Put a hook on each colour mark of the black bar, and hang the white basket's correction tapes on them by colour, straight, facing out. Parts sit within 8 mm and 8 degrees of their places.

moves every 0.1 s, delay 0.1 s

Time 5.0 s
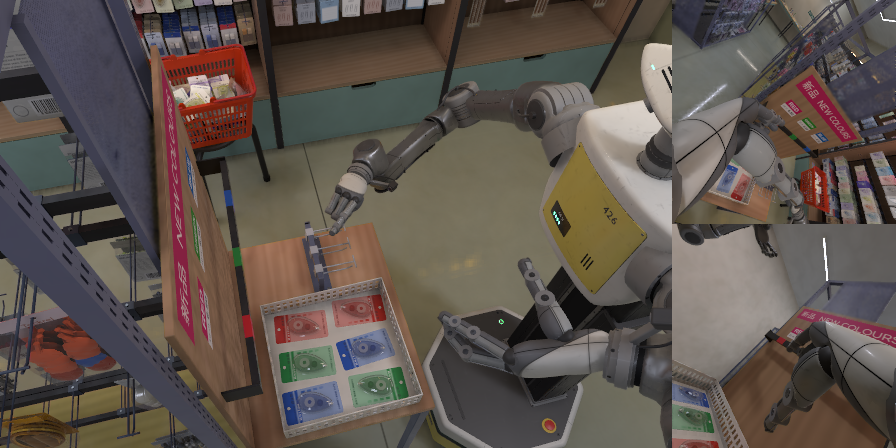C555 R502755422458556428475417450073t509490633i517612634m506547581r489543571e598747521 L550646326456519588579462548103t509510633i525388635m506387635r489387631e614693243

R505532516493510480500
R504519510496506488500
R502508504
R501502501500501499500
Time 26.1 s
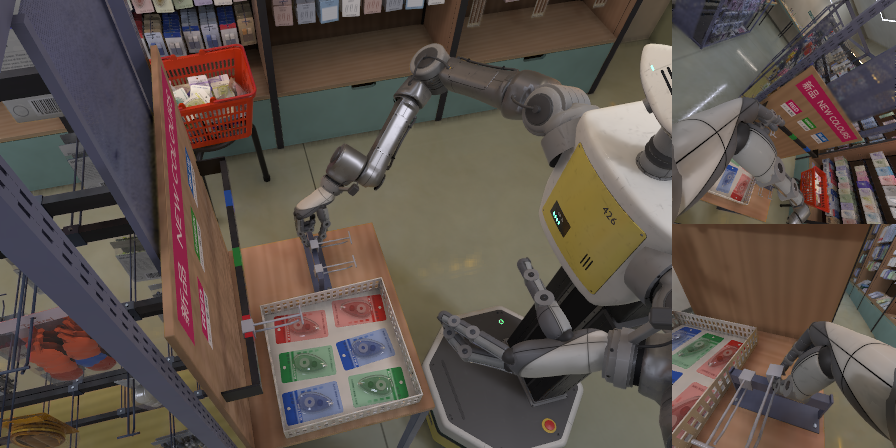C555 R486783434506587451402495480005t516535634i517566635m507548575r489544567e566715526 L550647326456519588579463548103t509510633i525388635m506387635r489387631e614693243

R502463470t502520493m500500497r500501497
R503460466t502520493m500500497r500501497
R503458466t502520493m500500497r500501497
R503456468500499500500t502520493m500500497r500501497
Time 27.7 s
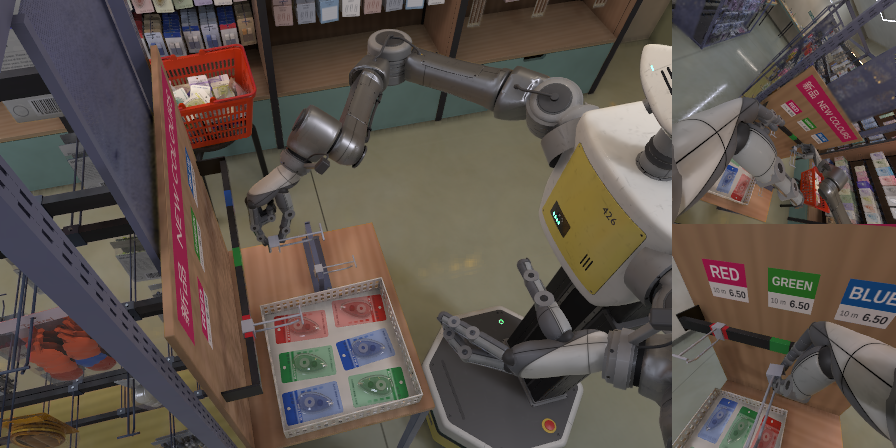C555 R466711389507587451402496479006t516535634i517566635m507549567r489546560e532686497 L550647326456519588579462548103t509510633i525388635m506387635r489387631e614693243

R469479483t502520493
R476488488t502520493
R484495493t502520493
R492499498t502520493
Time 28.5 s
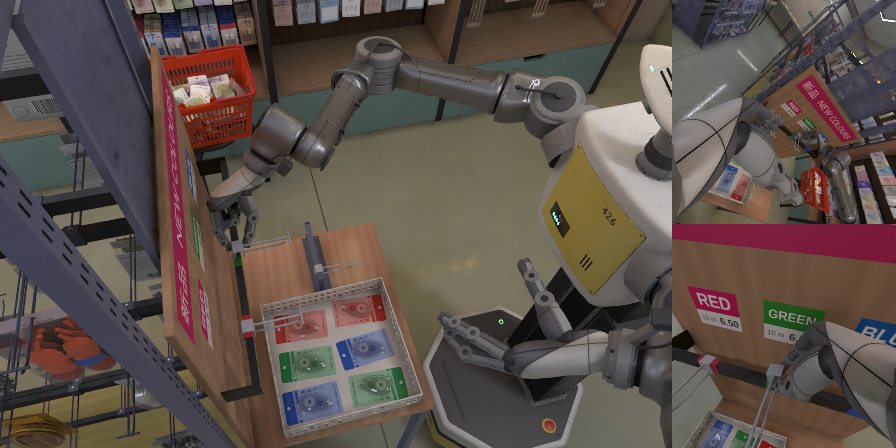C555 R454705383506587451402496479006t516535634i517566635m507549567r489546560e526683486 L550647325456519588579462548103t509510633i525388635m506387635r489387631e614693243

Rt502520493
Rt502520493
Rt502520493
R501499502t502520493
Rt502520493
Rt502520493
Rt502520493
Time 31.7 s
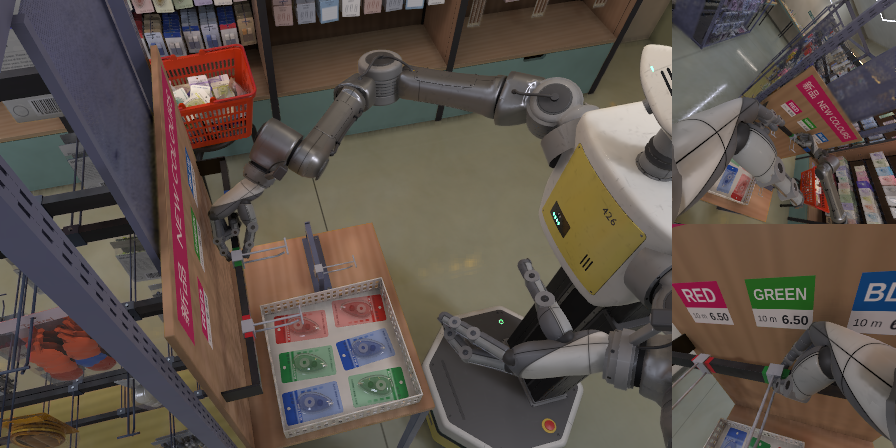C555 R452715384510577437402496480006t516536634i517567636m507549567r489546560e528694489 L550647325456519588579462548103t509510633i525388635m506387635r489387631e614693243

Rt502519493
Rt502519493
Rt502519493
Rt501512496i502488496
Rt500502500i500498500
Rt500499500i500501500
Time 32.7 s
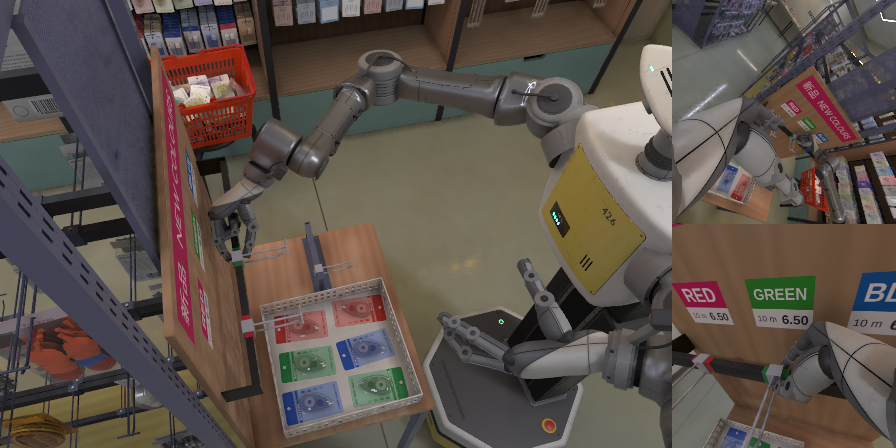C555 R452715384510577437402496480009t516533634i516569636m507549567r489546560e528694489 L550647325456519588579462548103t509510633i525388635m506387635r489387631e614693243

Rt499493500i500507500m500500502r500499502
Ri500505500m500498508r500497508
Rm499498509r500498507
Rt500499500m499498508r501497508
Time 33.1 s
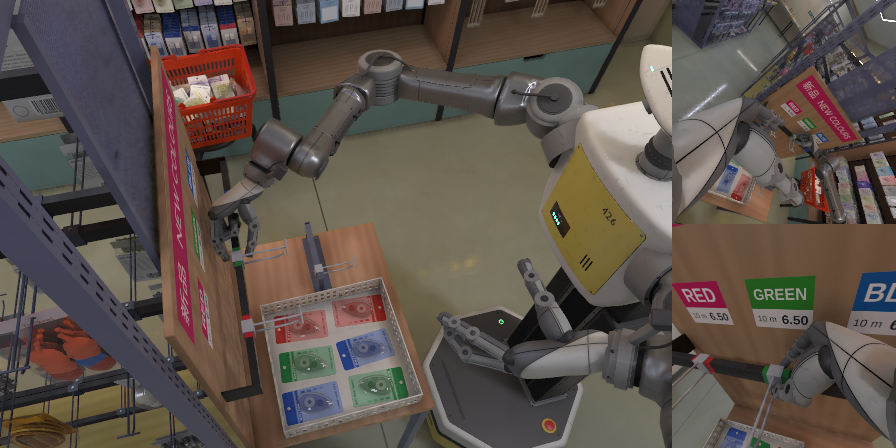C555 R452715384510577437402496480018t515527634i516575636m507547572r489544565e528694489 L550647326456519588579462548103t509510633i525388635m506387635r489387631e614693243

Rm500500502r500499508
R501498502m500500502r500500508
R500495507m500500502r500501507
R500489512499500499500
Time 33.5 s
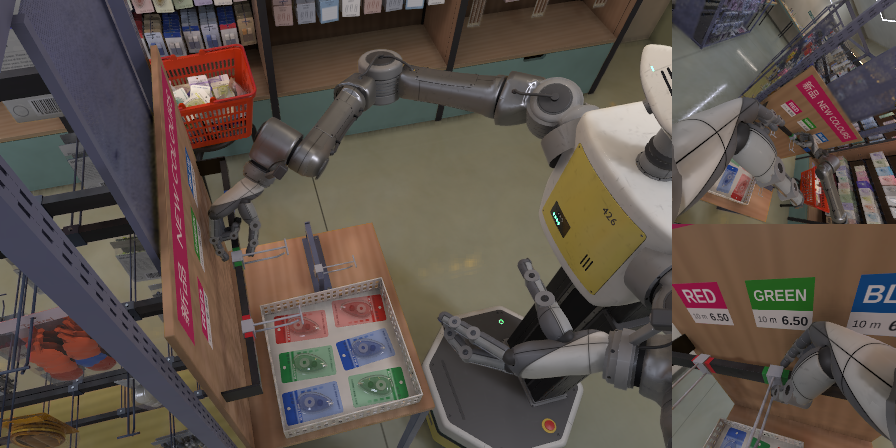C555 R452715384510577437402496480018t515526634i517575636m507546577r489543574e529693490 L550647325456519588579462548103t509510633i525388635m506387635r489387631e614693243

R500482517m500501502r500501499
R505480521r500500495
R514485526500500502500
R524494532500501503500
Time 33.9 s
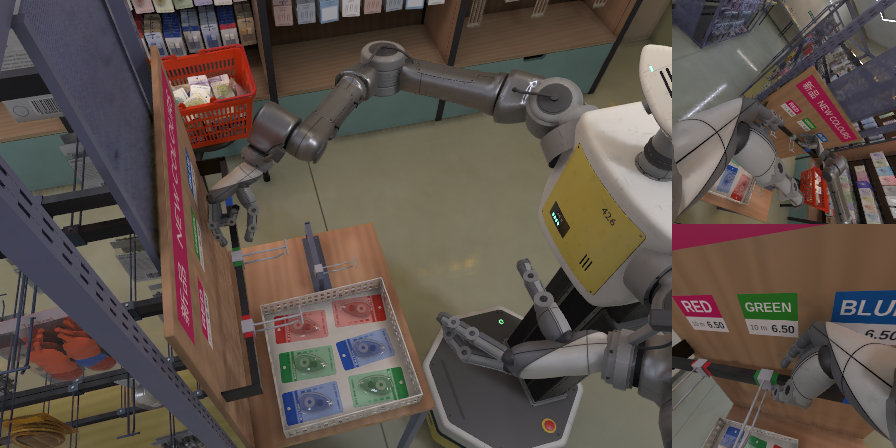C555 R453708392510577436402497481018t515526634i517575636m507547580r489543573e532689498 L550647325456519588579462548103t509510633i525388635m506387635r489387631e614693243

R531505537501501503500
R533516539501500503500
R530528536502500503500
R525537530503499503500e526508527
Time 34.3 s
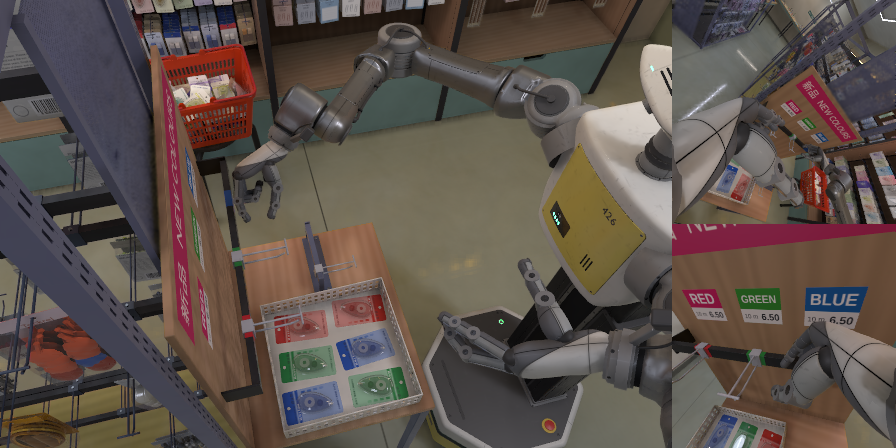C555 R465712407504578438402491482018t515526634i517575636m507547580r490543572e545691515 L550647326456519588579463548103t509510633i525388635m506387635r489387631e614693243

R519544523504499502500
R514549519504499501500
R512551515504499500500
R511552513504499500500
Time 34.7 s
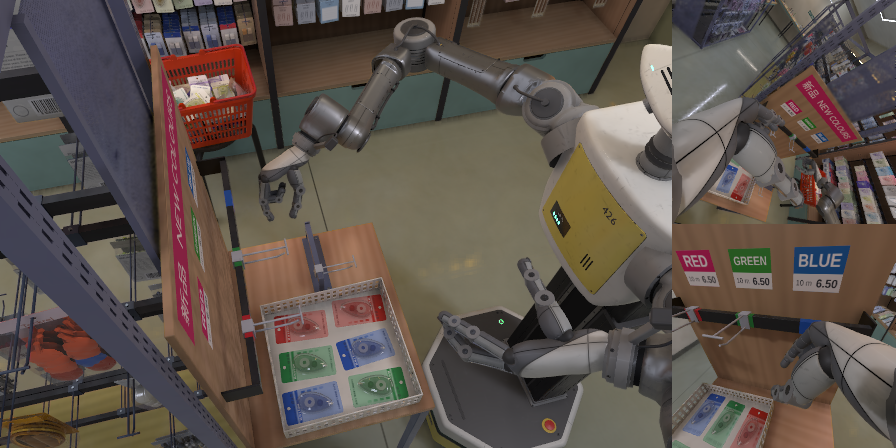C555 R472732417503582442402490481018t515526634i517575636m507547580r490543572e554698521 L550647326456519588579462548103t509510633i525388635m506387635r489387631e614694243

R512552512504499500500
R513552511504500499500
R514552510503500499500
R516551510503500499500e511524500
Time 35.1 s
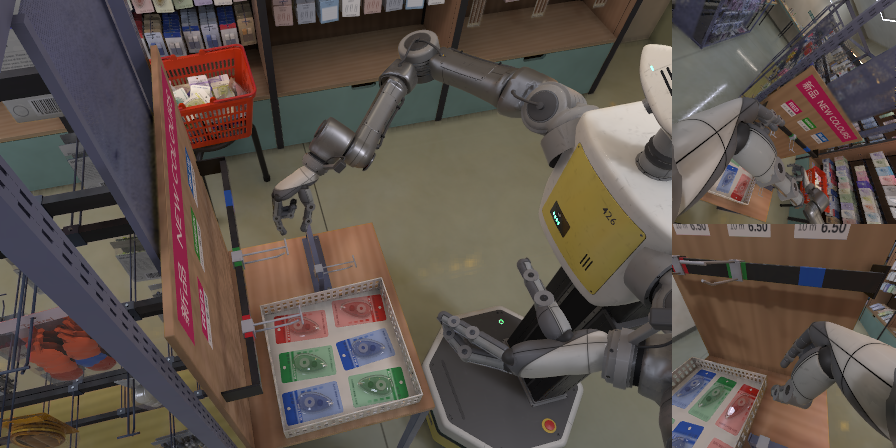C555 R477755422504585447402492479018t515526634i517575636m507547580r490543572e559709522 L550647326456519588579462548103t509510633i525388635m506387635r489387631e614693243

R519550510503500498500
R520548508502500498500
R520544507502500499500
R517536504
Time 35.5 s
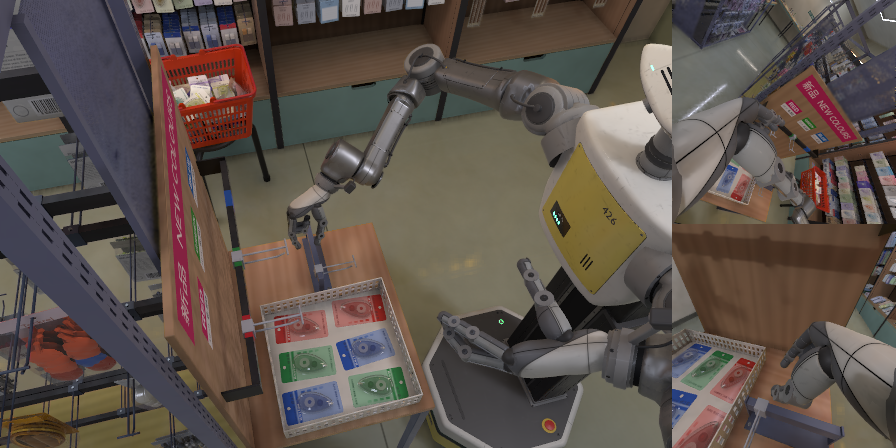C555 R485777426506587450402495479018t515526634i517575636m507547580r490543572e566720523 L550647326456519588579462548103t509510633i525388635m506387635r489387631e614693243

R512526500501500499500
R507517498
R503507498
hold
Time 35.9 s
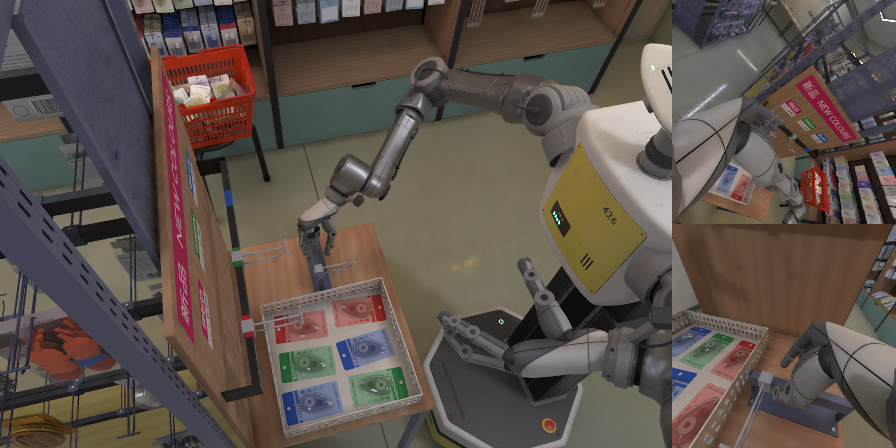C555 R489788426507587451402496479018t515526634i517575636m507547580r490543572e568726522 L550647326456519588579462548103t509510633i525388635m506387635r489387631e614693243

hold
R501504498500501501500
R500509495
R501512492
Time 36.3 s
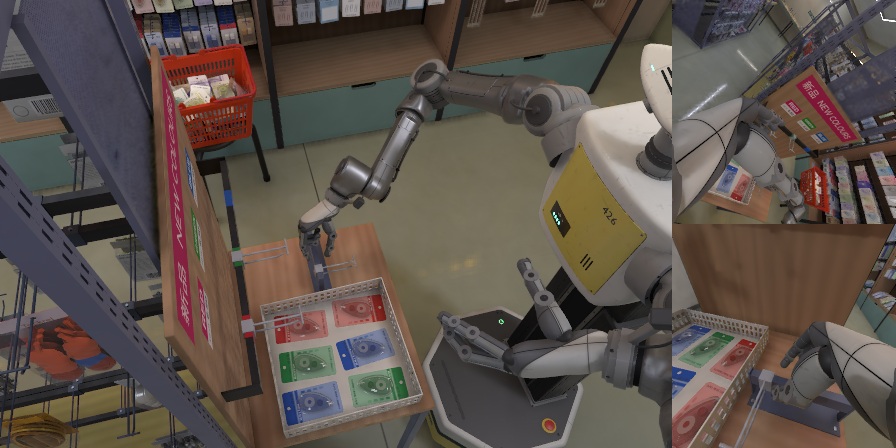C555 R489789426506587451402496480018t515526634i517575636m507547580r490543572e569729520 L550647326456519588579462548103t509510633i525388635m506387635r489387631e614693243

R501512492
R502513492
R502510494
R502506496
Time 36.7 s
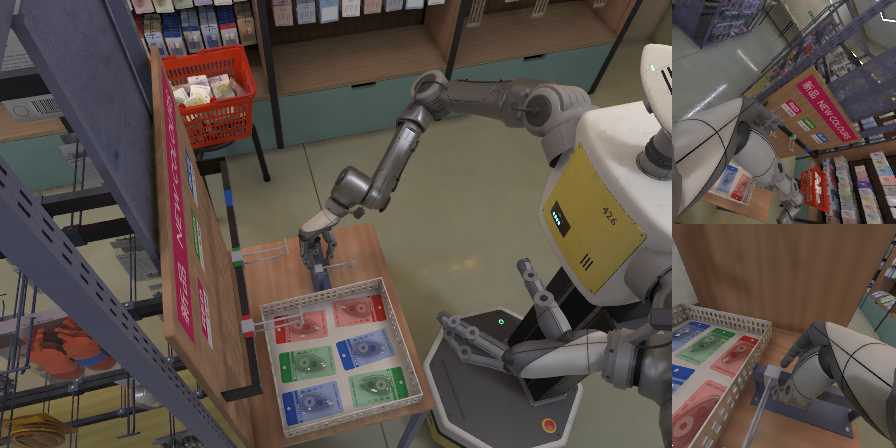C555 R489795422506587451402495479018t515526634i517575636m507547580r490543572e569734517 L550647326456519588579462548103t509510633i525388635m506387635r489387631e614693243

hold
hold
hold
Rt501503500i500495499
R500499501499500500500t501504500i500494499
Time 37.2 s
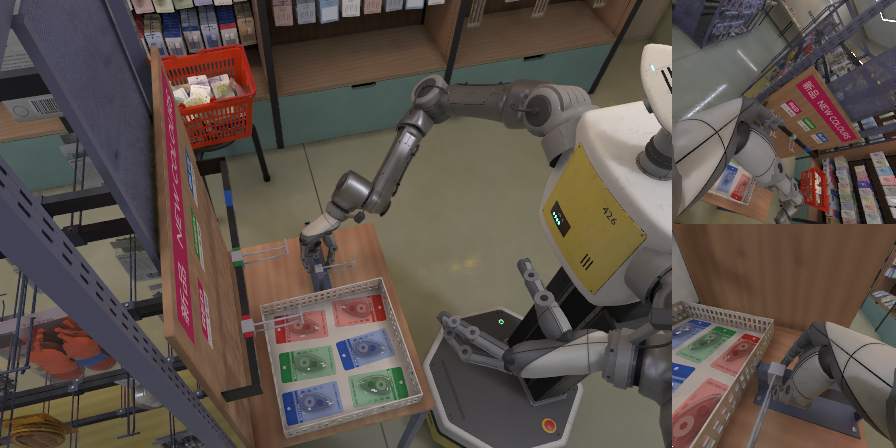C555 R489796422506587451402495480017t515527634i517574636m507547580r490543572e569735516 L550647326456519588579462548103t509510633i525388635m506387635r489387631e614693243

Ri500494500
Rt501503500
Rt500503500i500496500
Ri500495500
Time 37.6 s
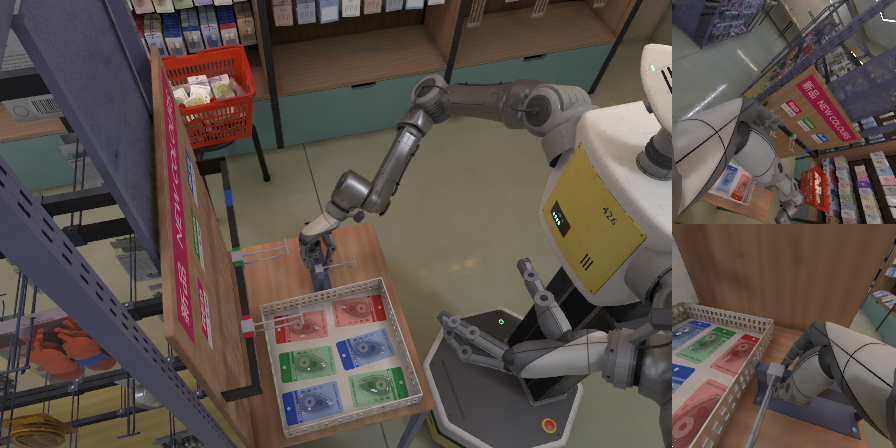C555 R489796422506587451402495480010t515531634i517569636m507547580r490543572e569734516 L550647326456519588579462548103t509510633i525388635m506387635r489387631e614693243

Rt501503501i500499500
R502498500t501503501
R502494500t501504500
R501488500t501506500
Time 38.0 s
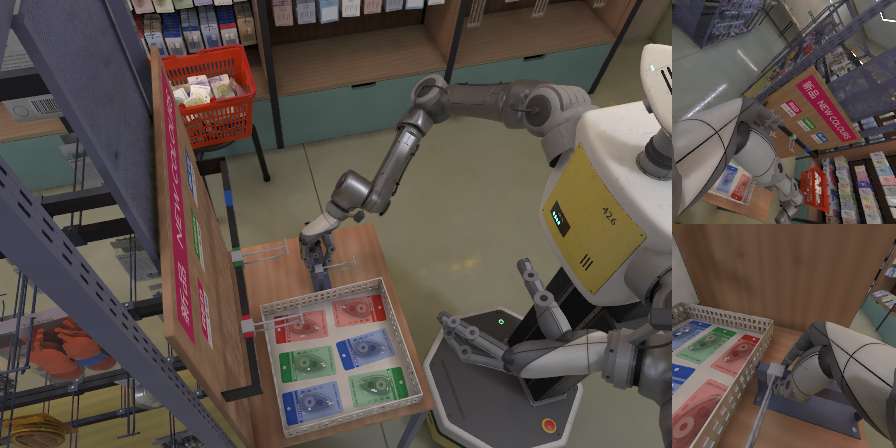C555 R489795422506587451402495480008t516534635i516569636m507547580r490543572e569734517 L550647326456519588579462548103t509510633i525388635m506387635r489387631e614693243

R501480500t500503499i500496499
R501473500t501509497i502489497m500500499r500501498
R499464497t502516494i503482494m500500496r500500497e488478506
R497455493t502522492i503479492r500500497e484473505
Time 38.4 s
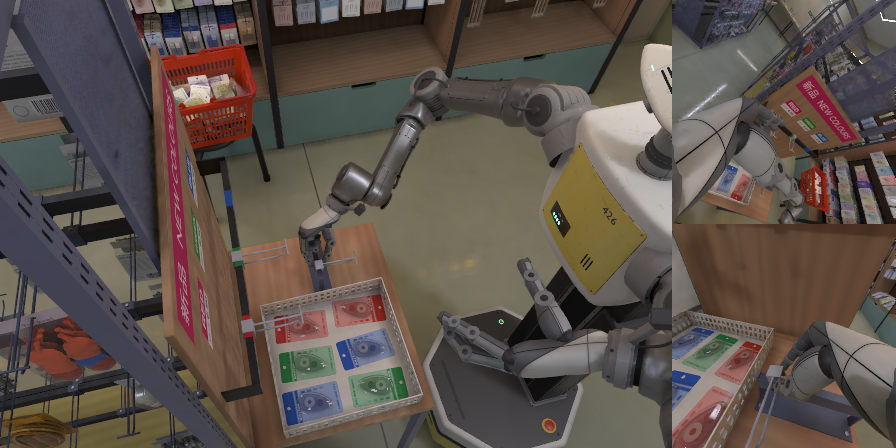C555 R489782421506587451402495480005t516536634i517567635m507547578r490543569e567728519 L550647326456519588579463548103t509510633i525388635m506387635r489387631e614694243

R496450490t502521493i503480493m500500497r500500497e482473502
R495449489t502521493m500500497r500500497e481472500
R494449490t502521493m500500497r500500497e480470499
R493449491500500500500t502521493m500500497r500500497e481470498
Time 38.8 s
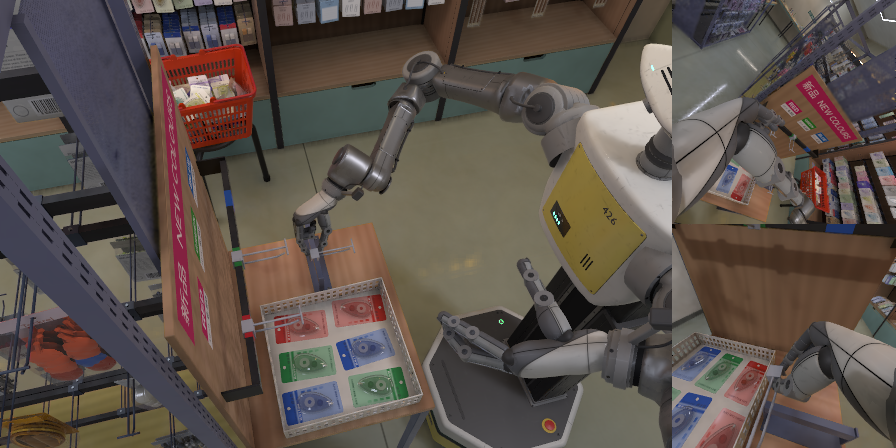C555 R486763417506587451402495480005t516536634i517567635m507548574r490543566e560716520 L550647326456519588579462548103t509510633i525388635m506387635r489387631e614693243

R491448492t502521493m500500497r500501497e482470497
R489448494t502521493m500500497r500501497e482468496
R486449496t502520493m500500497r500501497
R483450499t502520493m500500497
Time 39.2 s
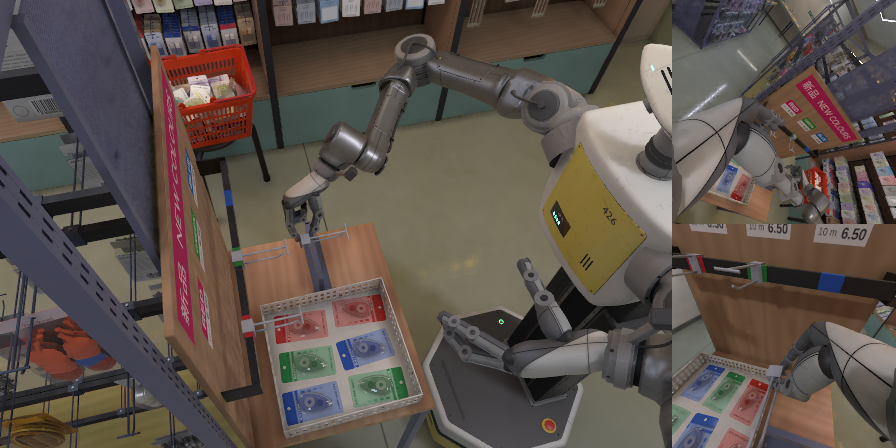C555 R481741414506587451402495480005t516536634i517567636m507548571r490545562e553702519 L550647326456519588579462548103t509510633i525388635m506387635r489387631e614693243

R478452501t502520493m500501497r500501498
R475454503t502520493
R472456506t502520493r499502499
R468459508t502520493
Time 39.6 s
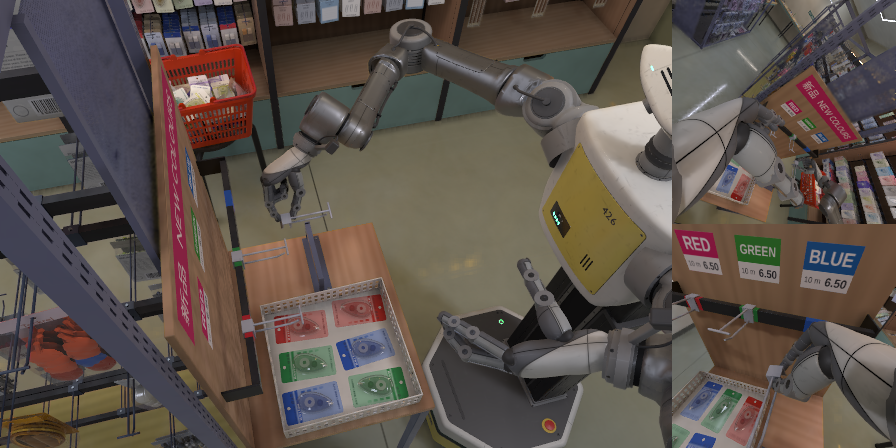C555 R470721415506587450402495480005t516536634i517567636m507549568r489546560e547690516 L550647326456519588579462548103t509510633i525388635m506387635r489387631e614693243

R464463509t502520493
R463467509t502520493
R463473508t502520493
R466480507t502520493
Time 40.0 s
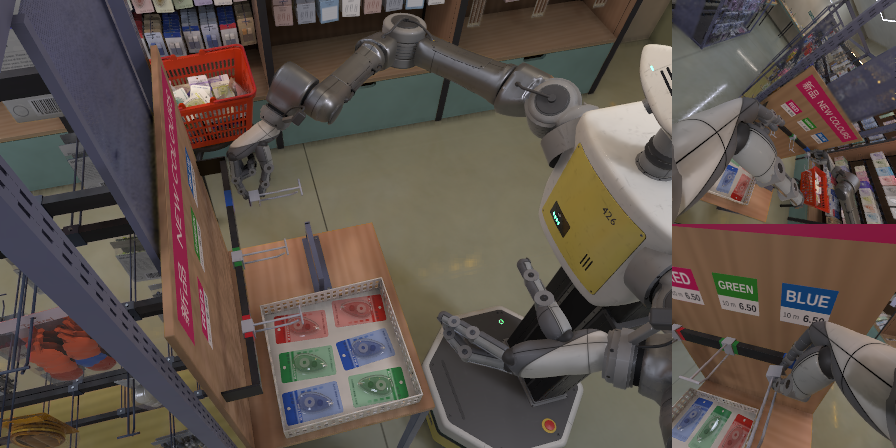C555 R454707419506587450402496480005t516536634i517567636m507549568r489547560e540684509 L550647326456519588579462548103t509510633i525388635m506387635r489387631e614693243

R474489505t503520493
R483496503t503520493
R492499502t503520493
Rt503520493
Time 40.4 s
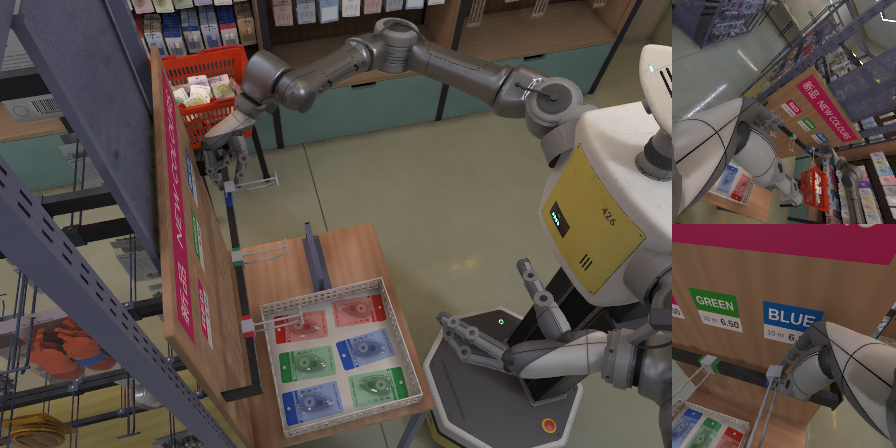C555 R445705420506587450402495480005t516536634i517567636m507549568r489547560e536683504 L550647326456519588579462548103t509510633i525388635m506387635r489387631e614693243

Rt503520493
Rt503520493
Rt503520493
R501500500498500500500t503520493
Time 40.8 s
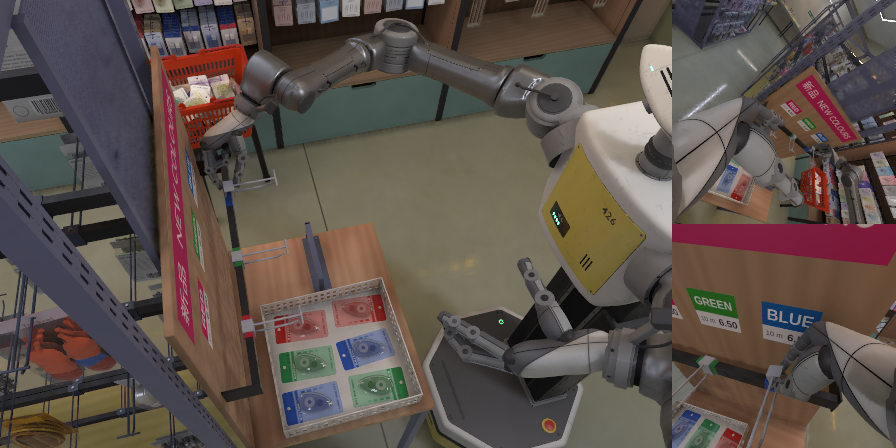C555 R445705420506587451402495480005t516536634i517567636m507549568r489547560e536683504 L550647326456519588579463548103t509510633i525388635m506387635r489387631e614693243

R501500501495500499500t503520493
R500499502492501497500t503520493
R500500503489501496500t503520493e502506502
R500500502488501496500t503520493
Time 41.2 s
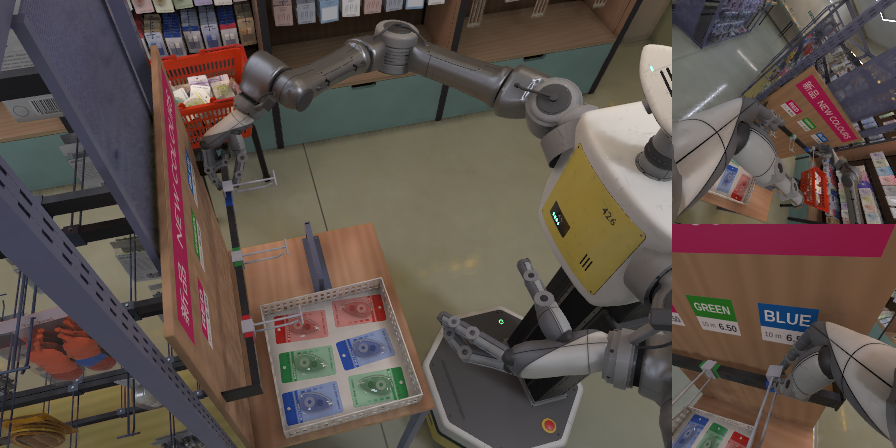C555 R445705420508580441402496481005t516536634i517567636m507549568r489547560e537685506 L550647326456519588579462548103t509510633i525388635m506387635r489387631e614693243

R501500502488501497500t503520493
R501500502491501497500t503520493
R501499502494500498500t503520493
R501499500497500499500
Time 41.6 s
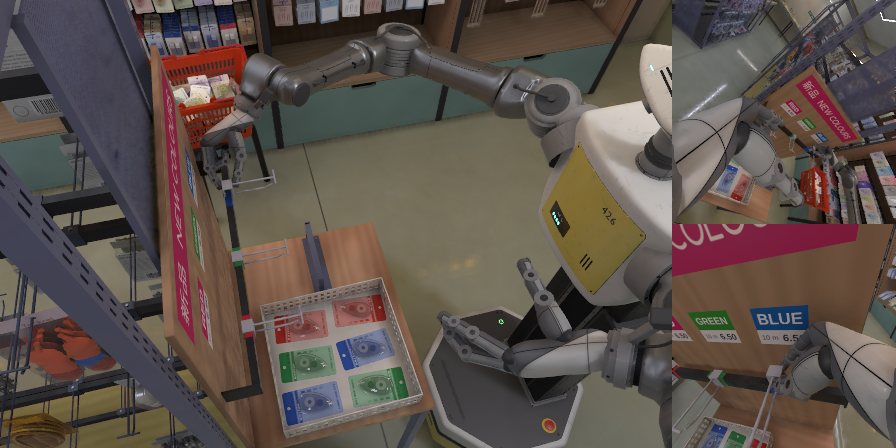C555 R445705421511571431402498482005t516536634i517567636m507549568r489547560e539688507 L550647326456519588579462548103t509510633i525388635m506387635r489387631e614693243

hold
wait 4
R502498500
hold
hold
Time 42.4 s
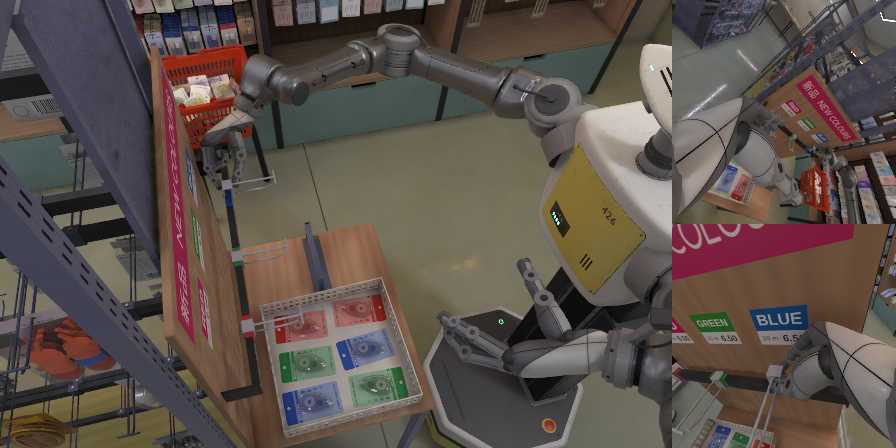C555 R445705420511571430402498483005t516536634i517567636m507549568r489547560e539688507 L550647326456519588579462548103t509510633i525388635m506387635r489387631e614693243

hold
R501503501499500500500
R500508501
R499510500499499500500
R498509499
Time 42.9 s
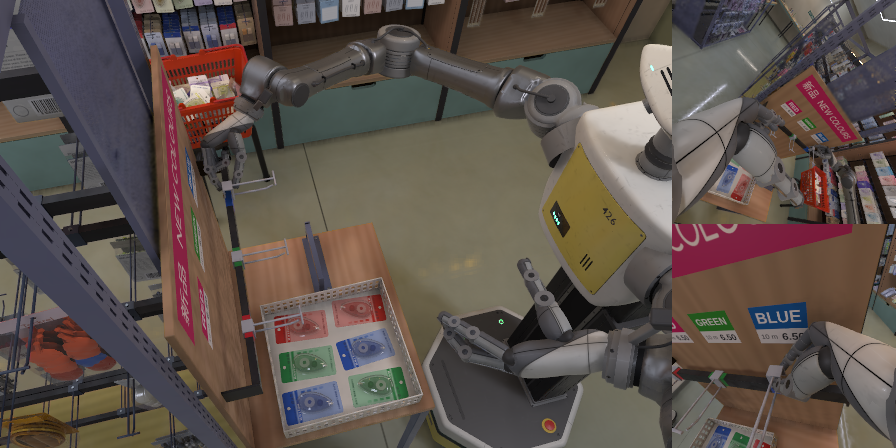C555 R444708420512570429402498482005t516536634i517567636m507549568r489547560e539690507 L550647326456519588579462548103t509510633i525388635m506387635r489387631e614693243

R499512500
R500515500
R502515500
R502512500
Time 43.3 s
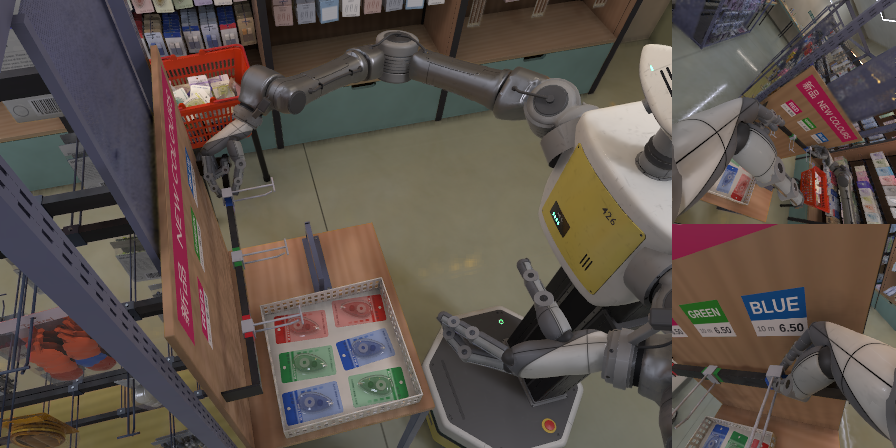C555 R443713420512570429402498482005t516536634i517567636m507549568r489547560e539693506 L550647326456519588579462548103t509510633i525388635m506387635r489387631e614693243

R501506500
hold
hold
hold
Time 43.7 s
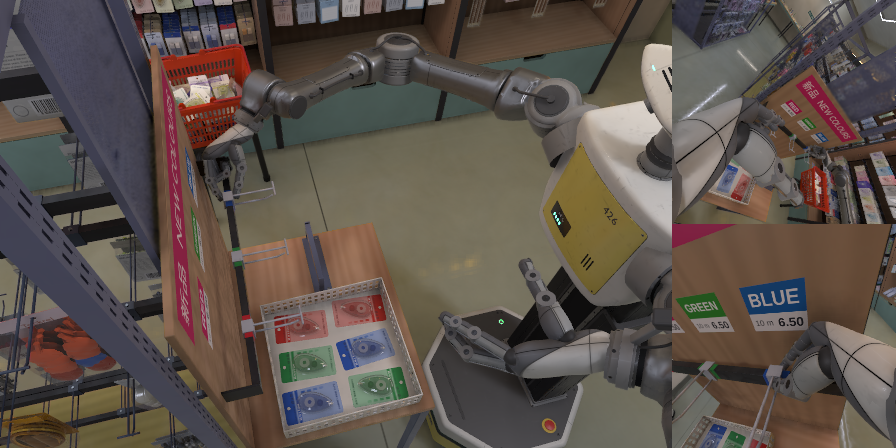C555 R443714420511570430402497482005t516536634i517567636m507549568r488547560e539694506 L550647325456519588579463548103t509510633i525388635m506387635r489387631e614693243

R502500500
R502495501
R501489500
R502484500
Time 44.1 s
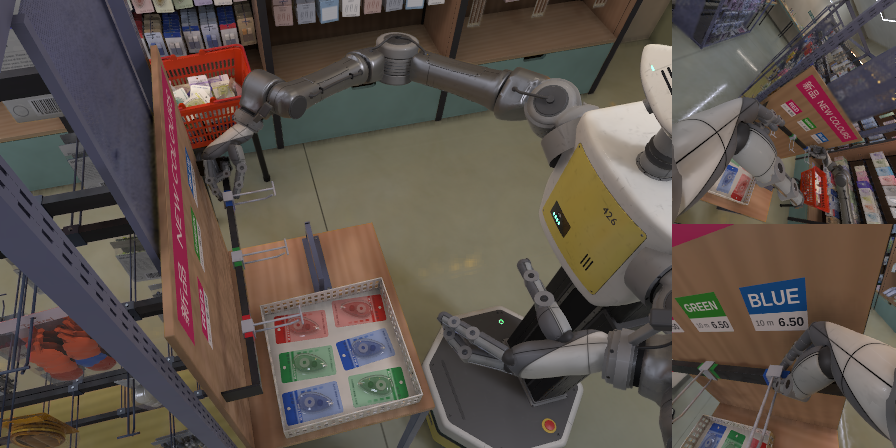C555 R443713420512570430402498482005t516536634i517567636m507549568r488547560e539693506 L549647326456519588579462548103t509510633i525388635m506387635r489387631e614693243

R503483501
R503484501
R504486501e498492499
R504488501e499491500
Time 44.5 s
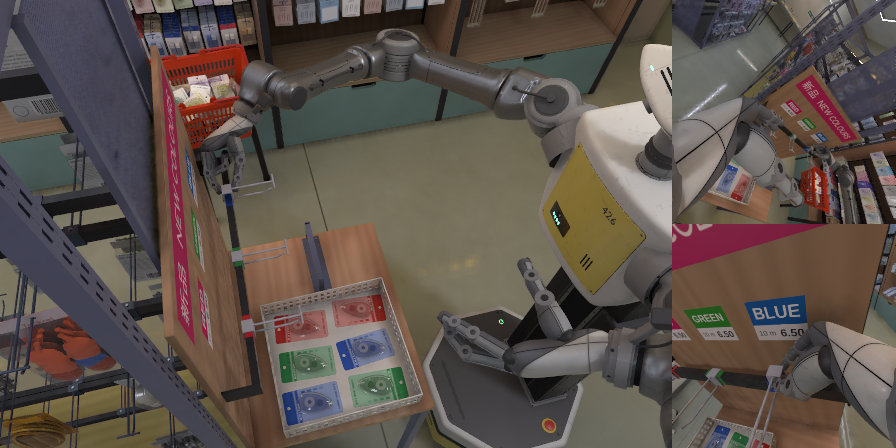C555 R444707420512570429402498482005t516536634i517567636m507549568r488547560e539690507 L550647326456519588579463548103t509510633i525388635m506387635r489387631e614693243

R503492501e499495499
Re499500498
hold
hold
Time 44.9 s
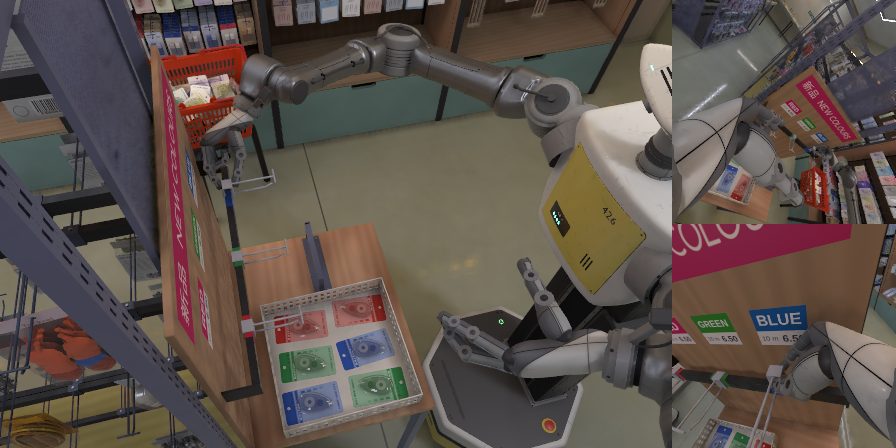C555 R445705421512570429402498482005t516536634i517567636m507549568r488547560e539688507 L550647326456519588579463548103t509510633i525388635m506387635r489387631e614693243

R501503500
R501507499500501499500
R499509499
R498510499
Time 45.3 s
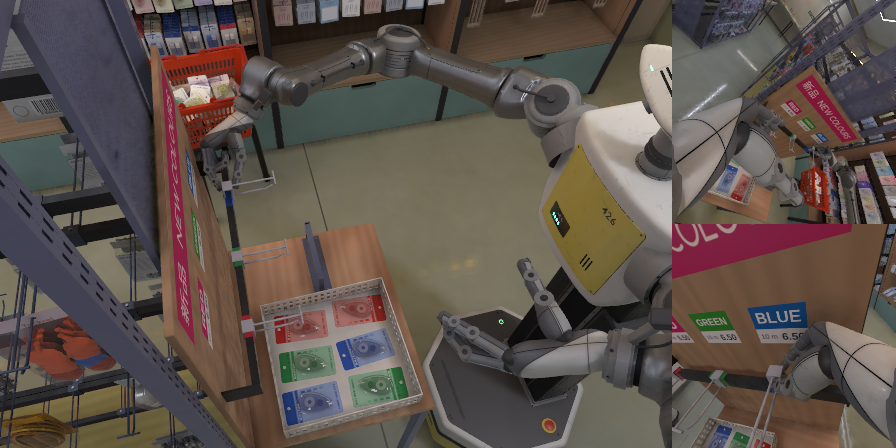C555 R444707420512570429402499483005t516536634i517567636m507549568r488547560e539689507 L550647326456519588579462548103t509510633i525388635m506387635r489387631e614693243

R499513500
R500515501
R501514501
R502512500
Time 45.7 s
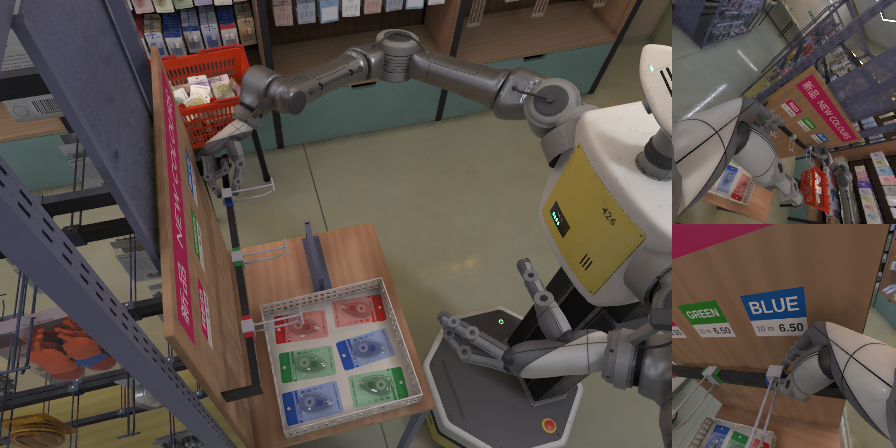C555 R443713420512570429402499483005t516536634i517567636m507549568r488547560e539693506 L550647326456519588579462548103t509510633i525388635m506387635r489387631e614693243

R502507500
hold
hold
hold
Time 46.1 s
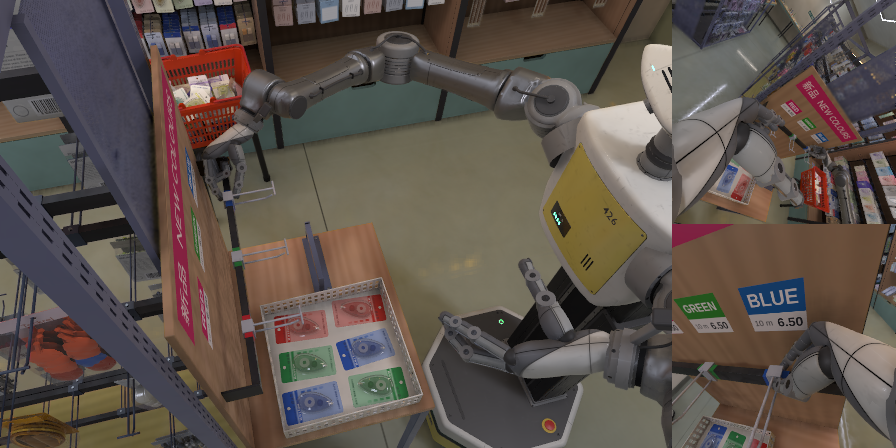C555 R443714420511570430402498482005t516536634i517567636m507549568r488547560e539693506 L550647325456519588579463548103t509510633i525388635m506387635r489387631e614693243

R502500500
R502495500499500499500
R501490500
R502484500
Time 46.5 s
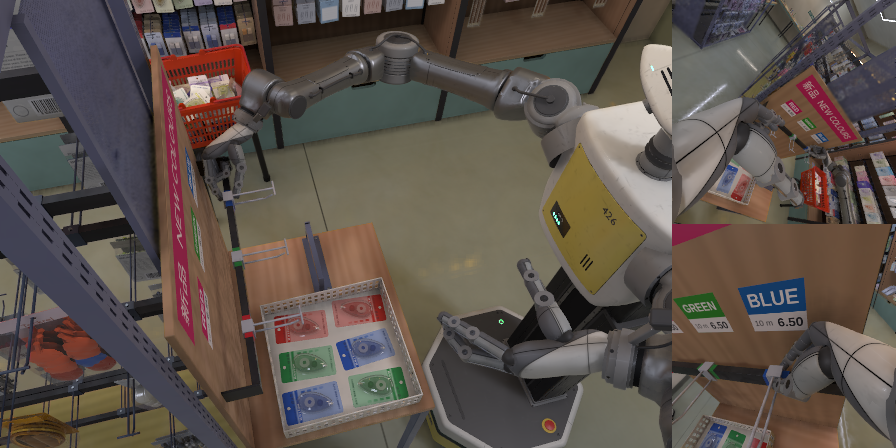C555 R443713420512570430402499482005t516536634i517567636m507549568r488547560e539692506 L549647326456519588579462548103t509510633i525388635m506387635r489387631e614693243

R503483500
R503483501
R503485501
R504488501
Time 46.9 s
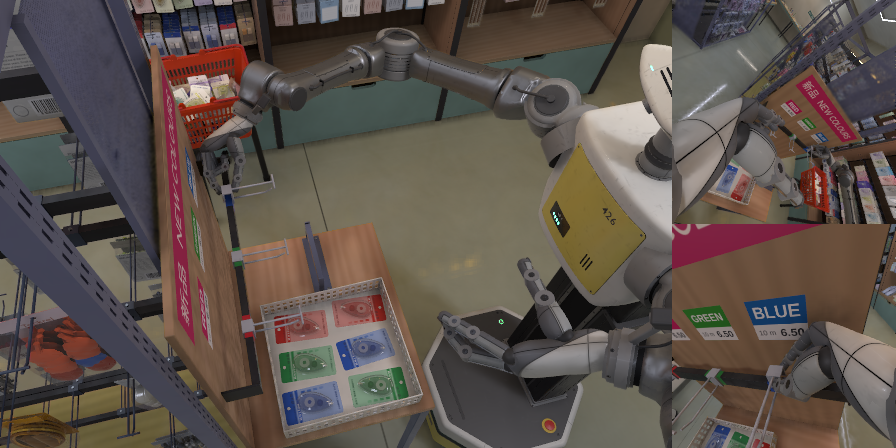C555 R444707420512570429402499482005t516536634i517567636m507549568r488547560e538689507 L550647326456519588579463548103t509510633i525388635m506387635r489387631e614693243

R503493500
R502497500
hold
Rt505521493
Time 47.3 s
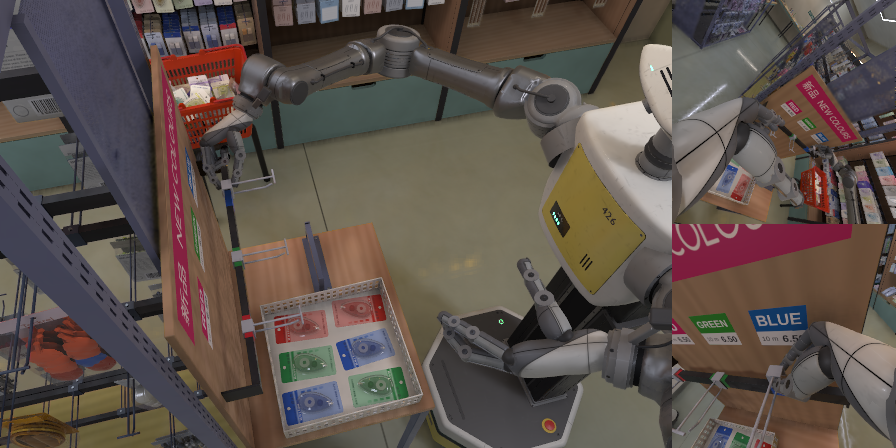C555 R444705420512570429402499482005t516536634i517567636m507549568r488547560e539689507 L550647326456519588579462548103t509510633i525388635m506387635r489387631e614693243

hold
R502503501
R502507501500500501500
R500509500
R498510499
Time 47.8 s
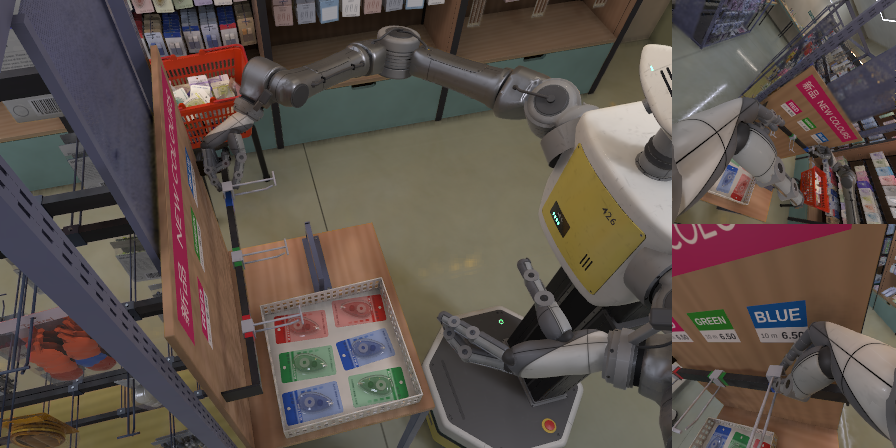C555 R444707421511570429402498482005t516536634i517567636m507549568r488547560e539690507 L550647326456519588579462548103t509510633i525388635m506387635r489387631e614693243

R499512500
R500515500
R501515501
R502512501
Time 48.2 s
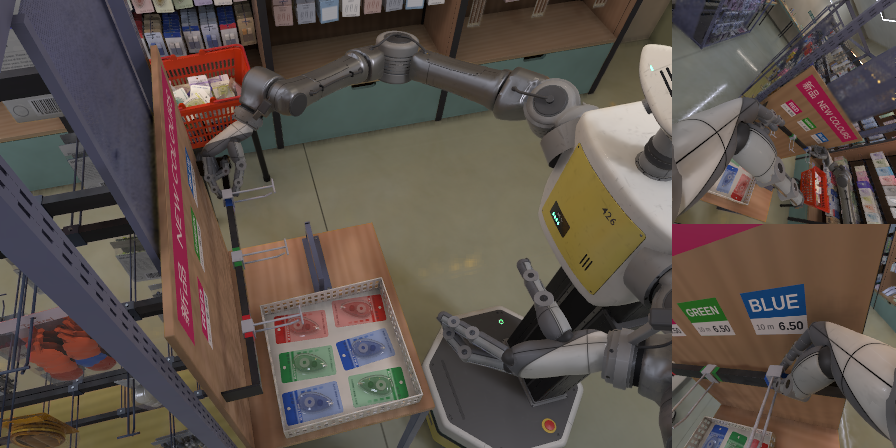C555 R443714420511570429402498482005t516536634i517567636m507549568r488547560e539694507 L550647326456519588579462548103t509510633i525388635m506387635r489387631e614693243

R502506500
hold
hold
hold
R502500500e499498499
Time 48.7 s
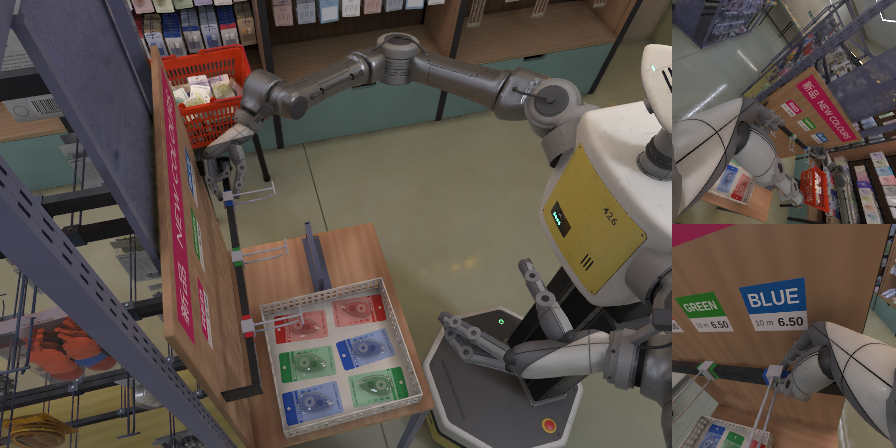C555 R443714420511571430402497482005t516536634i517567636m507549568r488547560e539694506 L550647325456519588579463548103t509510633i525388635m506387635r489387631e614693243

R502495500
R502490500
R502484501
R503483501
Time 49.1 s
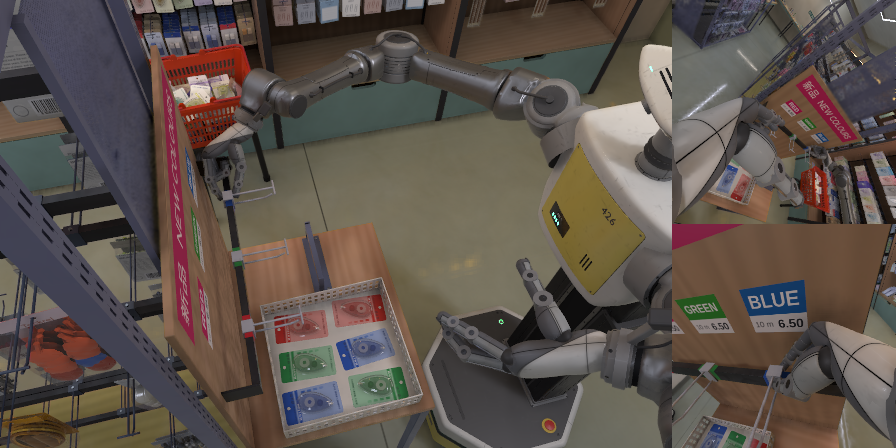C555 R443712420511570430402498482005t516536634i517567636m507549568r488547560e539691507 L549647326456519588579462548103t509510633i525388635m506387635r489387631e614693243

R503484501
R503485500
R504488500
R503493500
